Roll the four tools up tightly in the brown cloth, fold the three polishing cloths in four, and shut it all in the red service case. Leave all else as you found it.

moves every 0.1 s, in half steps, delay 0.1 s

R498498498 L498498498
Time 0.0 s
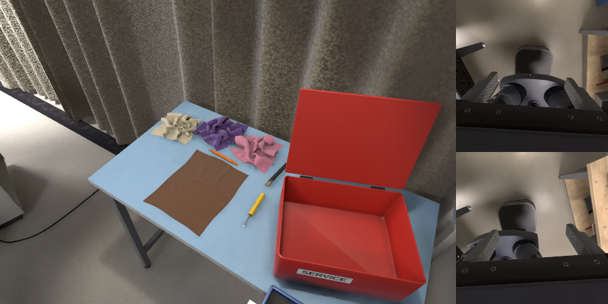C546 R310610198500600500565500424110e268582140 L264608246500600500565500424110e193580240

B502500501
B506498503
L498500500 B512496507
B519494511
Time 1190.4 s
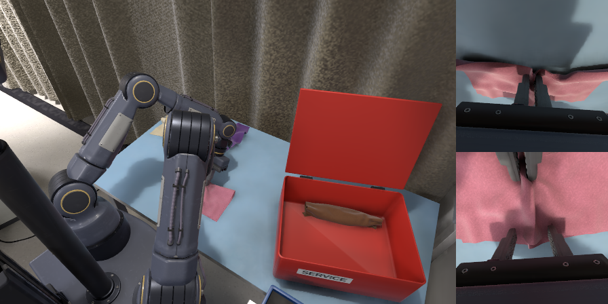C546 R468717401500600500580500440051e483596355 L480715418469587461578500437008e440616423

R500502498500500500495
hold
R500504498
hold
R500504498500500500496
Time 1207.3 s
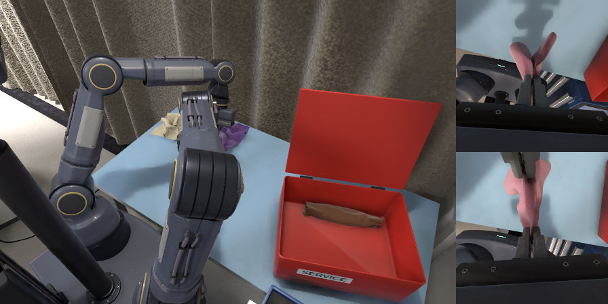C546 R486660388499600500597500477004e495582312 L491659409489589456597499474003e424594409

R549460467500472498500 L527460469498470500500
R549466467500470498500 L527466467498470498500
R551472465500468498500 L528472465500468498500
R553478466500468500500 L530476462500468500500
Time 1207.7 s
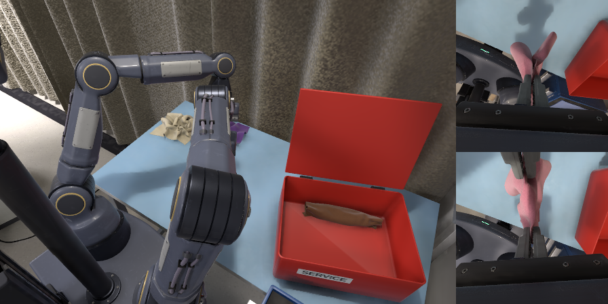C546 R497653381500600500600500498004e496582304 L497652403499589454600499496003e423592405

R557482466500468500500 L531482458500468500500
R559484463500466500500 L531484458500466500500
R557484464500466500500 L531484458500466498500
R557484464500466498500 L531484458500466498500
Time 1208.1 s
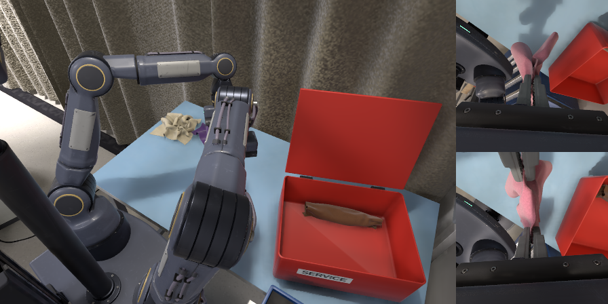C546 R509650374499600500598501521004e497583297 L504649394510589455598499519003e422589401

R557486466498466498500 L531486458500466498500
R555486466498466500500 L532486460500466498500
R555488466500466500500 L534486460500466500500
R557488466500468500500 L533488458500468500500
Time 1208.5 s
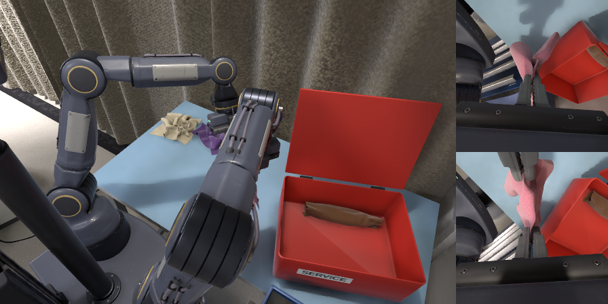C546 R519647368499600499591501541004e497583294 L510646387519588458592499539003e422588397

R559490467500468498500 L539490455500468498500
R560494469500468498500 L541492454500468498500
R561496467500466500500 L544496452500468500500
R563498467500468500500 L546498451500468500500
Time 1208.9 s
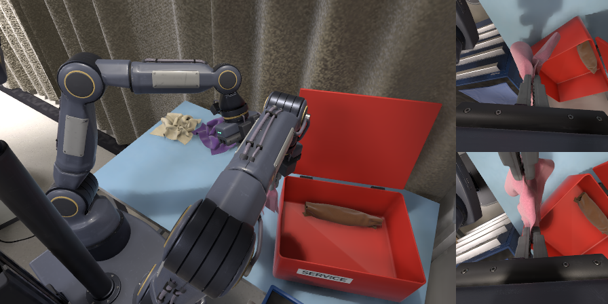C546 R534646360500600499577501563004e497583292 L520645377529588464579499562003e425587390

R562498469500470500500 L544498452500470498500
R562498471500468498500 L544496452500468498500
R547498476500474498500 L536498461500476498500
R522498486 L517498481500488498500
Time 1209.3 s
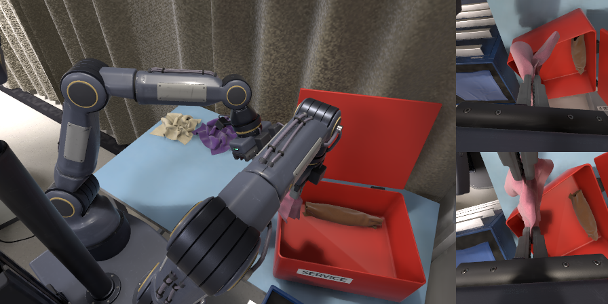C546 R545646355500600499564501577004e498584293 L528645368536588470566499575003e428587384

L501498496
hold
R496498501 L496498499500500500500
hold
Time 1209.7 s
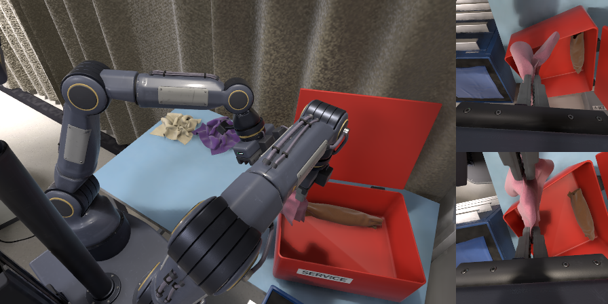C546 R547646354500600499562500578004e498584293 L530645367538588471563499577003e429587382

hold
R496498503
hold
hold
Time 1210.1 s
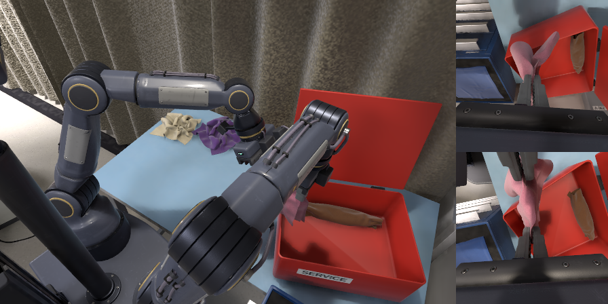C546 R547646354500600499562500578004e498584293 L530645367537588471564499577003e429587382

hold
hold
hold
R522500486500488502500 L515500483498488502500
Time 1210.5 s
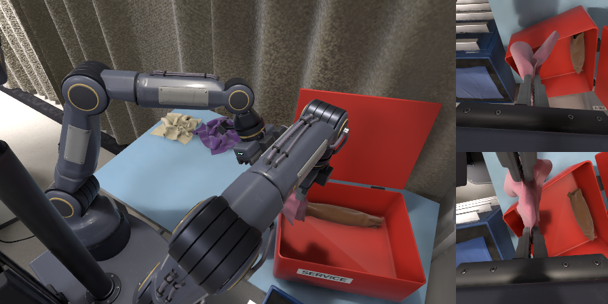C546 R547646354500600499562500578004e498584293 L530645367537588471564499577003e429587382

R548502473502476502500 L537500467498476502500
R564504469502474500500 L549502457500472502500
R562504471502476498500 L551504457500474500500
R558506474500478498500 L550506461500478498500
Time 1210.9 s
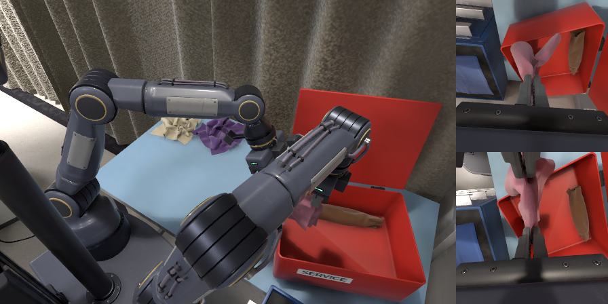C546 R558647349500600500549500587004e501584295 L539645359540589477550500587003e437590375

R559510476500480500500 L551508465500482498500
R559512478500484500500 L553512466500484498500
R557514478500486498500 L551514469500484500500
R551516479498488498500 L548518471500486500500
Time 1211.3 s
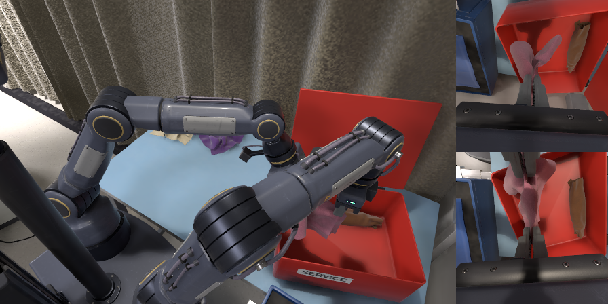C546 R571649344499600500538500593004e506586300 L550648353543589482539500592003e446596368

R550522481498488500500 L546522472498488498500
R546528486498490500500 L543526478496492499500
R542530487496492501500 L540530483496492501500
R539534489494494499500 L538534485496494501500
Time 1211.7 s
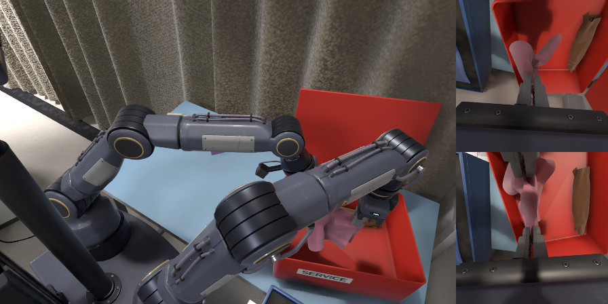C546 R581655341498600498531502595004e513589304 L560654348543588483533502595003e456604363

R537536490494494501500 L536538486494494501500
R533538490494494501500 L532538486492494501500
R529538491492496501500 L529538489490494502500
R525538494488496502500 L523538490488496502500
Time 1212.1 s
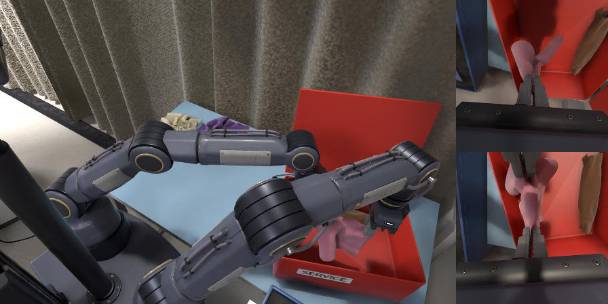C546 R589663339497600494527507596004e520594309 L567662345543588480529508596003e464614363

R519538495484496503500 L519538493487496504500
R514538498480496503500 L513538494483498505500
R508538499478498504500 L508538497479498506500
R506538499477498506500 L504538499476498504500
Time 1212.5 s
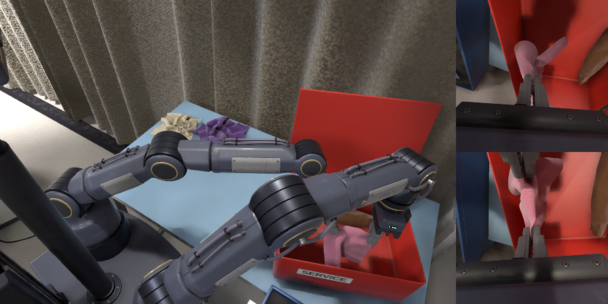C546 R593671338495598481525520595004e526599316 L571670344540587471526520594003e469622366

R504538497477498506500 L504540499477498506500
R504536497479500506500 L504536497477500506500
R504534497478500504500 L502534498479500506500
R502530500481498505500 L502530498480500503500
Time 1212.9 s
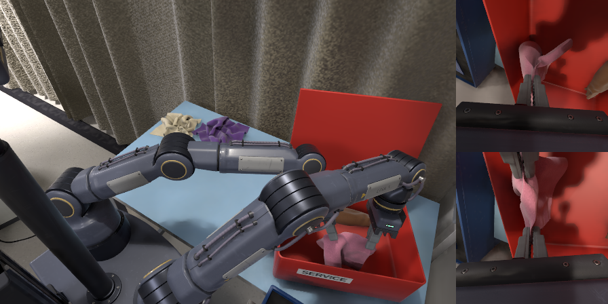C546 R594680338491594466523535591004e531606324 L573678344537583457525536590003e472628371

R502524500484498503500 L500524498484498503500
R500514500490500502500 L500514498490498504500
R498508498494500501500 L498508498494500503500
hold
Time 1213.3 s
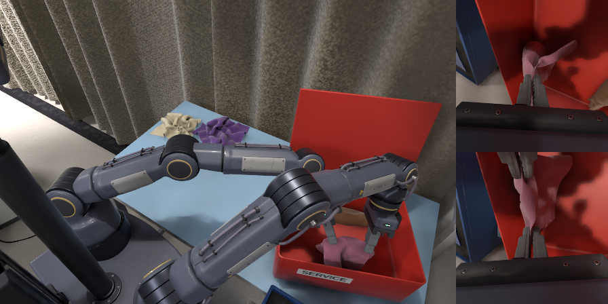C546 R595683338489590459522543588004e533610328 L573682343535580451523543587003e474632373

R498500498498500500500 L496500501
hold
hold
R496498501
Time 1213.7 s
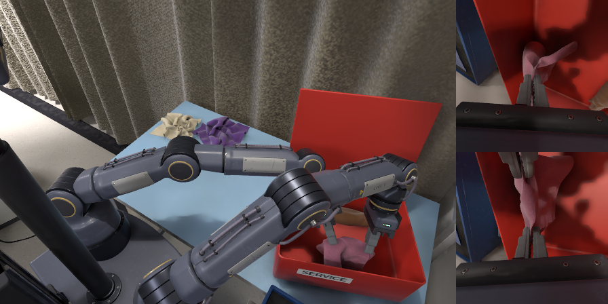C546 R595684338489590458522544587004e533610328 L573682343535580451523544587003e474633373

hold
L494498501
R494498501 L492498501
hold
hold
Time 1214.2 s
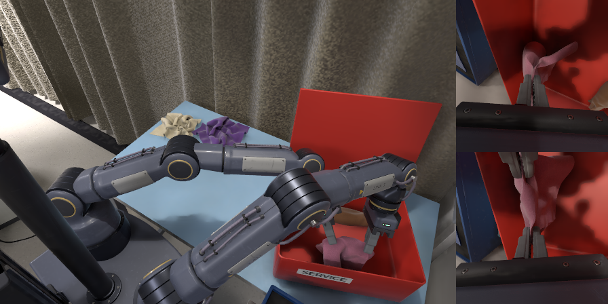C546 R594684338489590458522544587004e533610328 L573682344535580451523544587003e473632374

hold
hold
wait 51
R498500500 L496500501498500500500
R498502502498500500500 L496504501
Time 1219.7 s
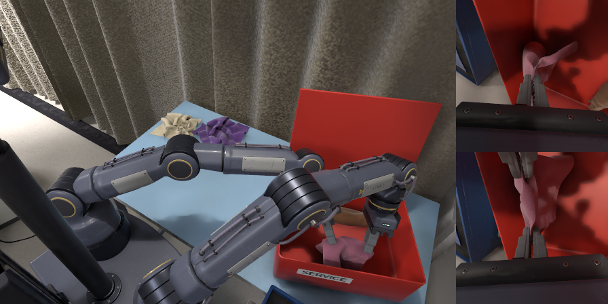C546 R594684338489590458522544587004e533610328 L573682344535580451523544587003e474632374

R501506504496500501500 L496508503496500501500
R501510504 L499512504
R501512504496500501500 L499514506496500501500
R499512506496500501500 L499514506496500501500
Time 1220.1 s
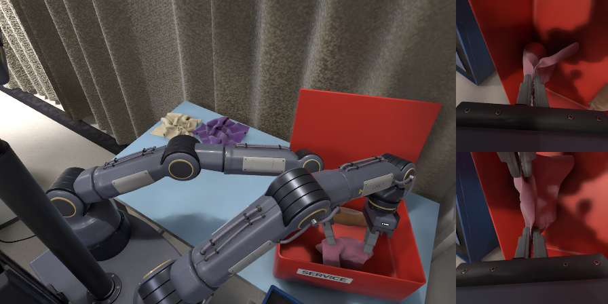C546 R595686339488589456522545587004e535612330 L573684344535579449523545586003e474634375

R500510510 L498510511
R500508512498500498500 L498508513498500500500
R500506514 L498508514
R501506516 L499508516
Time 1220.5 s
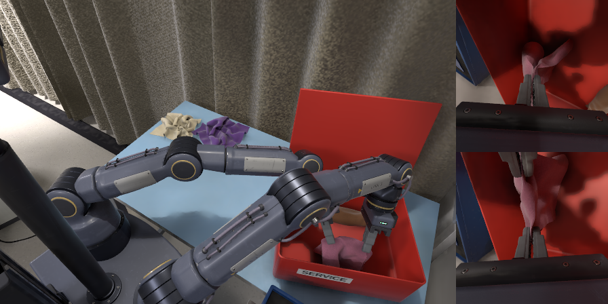C546 R596688341488588455522547586004e536615332 L574687346534578448523547585003e475636376

R501506518 L499506516
R501506516 L499506516
R501506516 L499506516
R501506516 L499506516
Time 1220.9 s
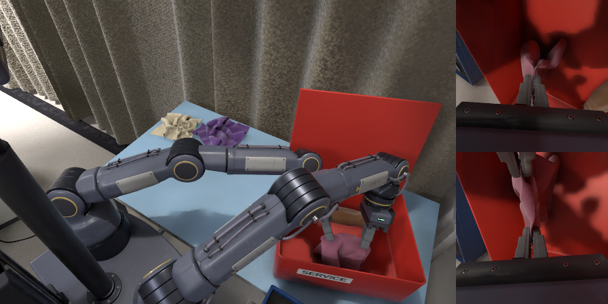C546 R596690345489588455522547586004e537618335 L574689350534578448523547585003e476639378

R499506516 L499506516
R500506514 L499508516
R500508514502500500500 L498508514502500498500
R500510514 L498510514
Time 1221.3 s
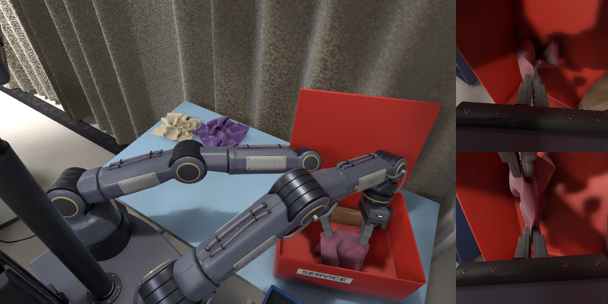C546 R597692348488588455522547586004e538621337 L575691353534578448523547585003e476642379

R500510514502500500500 L498510514502500500500
R500510514502498500500 L498510514502500500500
R500510514 L498510513
R498506513502500498500 L498508513502500500500
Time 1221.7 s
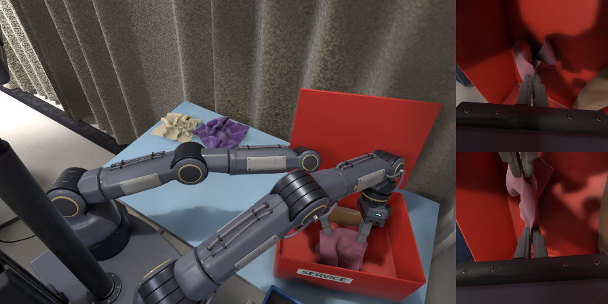C546 R598694351489589456521545587004e538623338 L576693356535579449524545586003e477644380

R498504511 L496506511502500500500
R499502506502500500500 L495502507
hold
L496500501
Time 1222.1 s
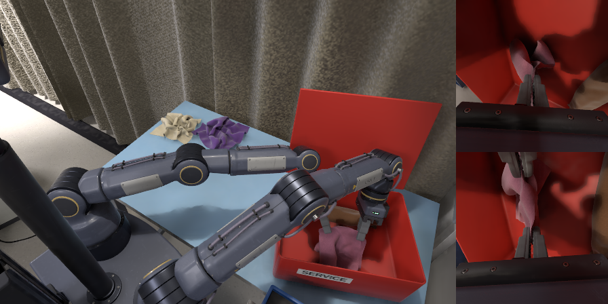C546 R598696353489590457522544587004e539624339 L576694358535579450524545586003e477646381

hold
hold
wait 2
L494498499
hold
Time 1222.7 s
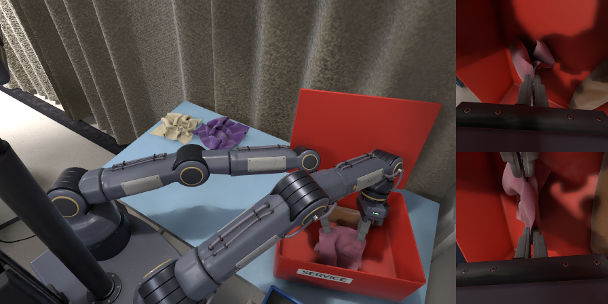C546 R598696353489590457522544587004e539624339 L576694358535579450524545586003e477646380

hold
L494498499
L494496499
R495494497502500498500 L491492497502500500500
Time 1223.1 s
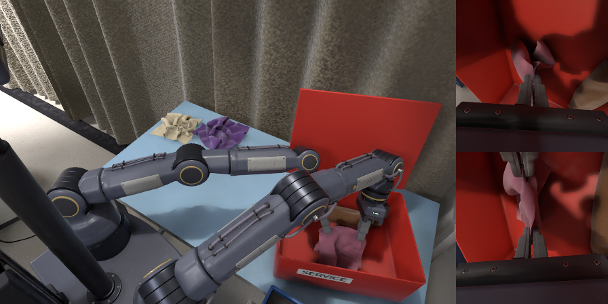C546 R598696353489590457522544587004e539624339 L576695358535579450524545586003e477646381

R493488493504500497500 L491488493504500499500
R490478488506500497500e488472490 L488478490508500497500
R487470486510502498500 L485472486510500496500
R483460483511502496500 L481460483513500496500
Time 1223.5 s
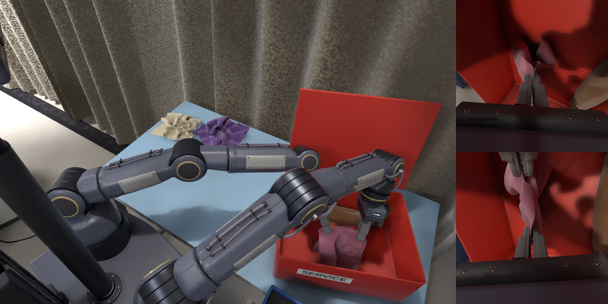C546 R597692351490592461523540589004e536618336 L575691356536581453525540588003e475637379

R482452479515502495500 L480452479516500497500
R480448477515502495500 L478446477515502495500
R477446476515502495500 L478446479517502495500
R476444478515502495500 L477444482515502495500
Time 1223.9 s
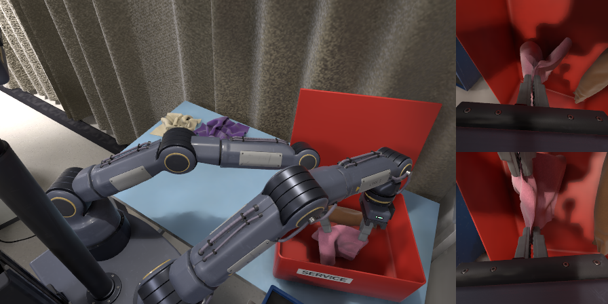C546 R594684347492595470525531592004e532609329 L572682353538584461526531591003e472628376

R474442480515504495500 L475444482516504497500
R473442482513504496500 L471442483513504496500
R471440483513504496500 L469440483513504496500
R471440483511504496500 L469440487513504496500
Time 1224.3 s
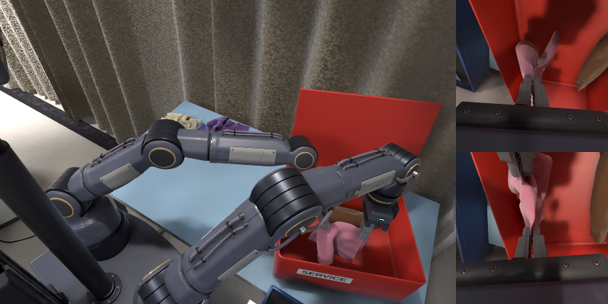C546 R588671343495598481528519594004e523597317 L566669349540586470529519594003e464614369

R470438481511504496500 L471440485514506498500
R468442481512504498500 L471444485512504498500
R468444479512504498500 L471444483511504496500
R468446477511506496500 L466444480511504496500
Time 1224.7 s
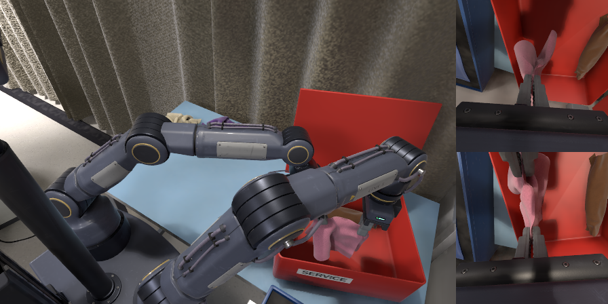C546 R583660339497599489531512594004e517592310 L562659346541588475532511594003e460609366

R467448473511506496500 L465448476510504496500
R464452468510504496500 L467452471510504496500
R465458463508504497500 L466458467510504496500
R468466459506502497500 L469466461508504497500
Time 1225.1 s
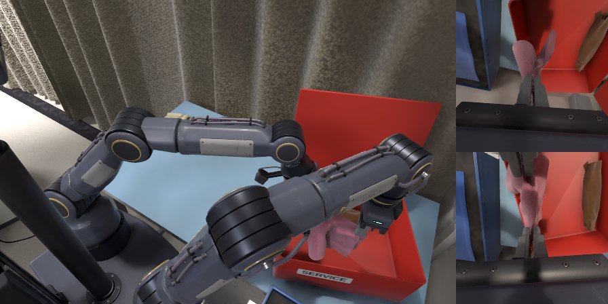C546 R576650332500600497535503594004e507586298 L555648340543588481536503593003e451601361

R472474454506502499500 L472474456
R477482449 L477484449504502499500
R482490444502500500500 L482490444
R488498445 L488500443502498500500
